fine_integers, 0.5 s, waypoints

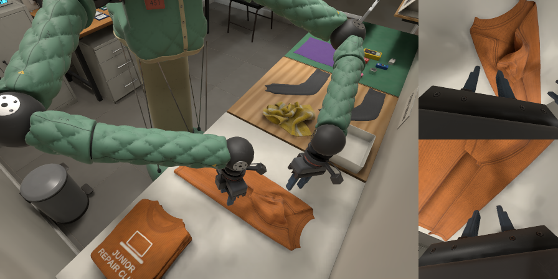R 751 -15 881, 4 -9 -100, 100 -1 4, 38. L 798 216 872, 6 -24 -97, -9 -97 24, 36. Base. Camera 1057 -200 1586, -60 24 -77, 37 93 0
75117,-1476,88116,21631,21480,-536,3772,79799,21608,87183,28940,-1171,994,3645,0,0,0

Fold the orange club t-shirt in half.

88850,5583,87136,16308,27286,-1381,3772,84429,24242,86458,28168,-9916,-146,3645,7,0,-4
